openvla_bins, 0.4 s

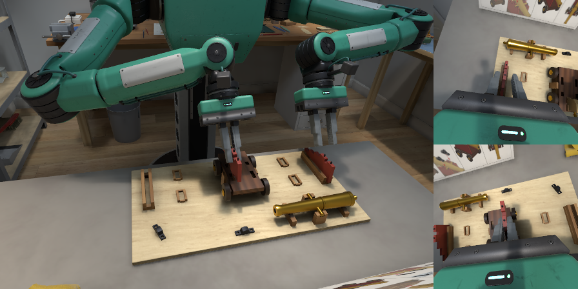R 34 25 607, 15 99 0, -97 15 -18, 7. L 252 -9 672, 10 99 -2, -97 10 -22, 27. Base. Camera 462, 5 -82 -57

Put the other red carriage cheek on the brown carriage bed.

127 129 129 128 128 128 0 130 132 131 127 129 127 62 128 128 128
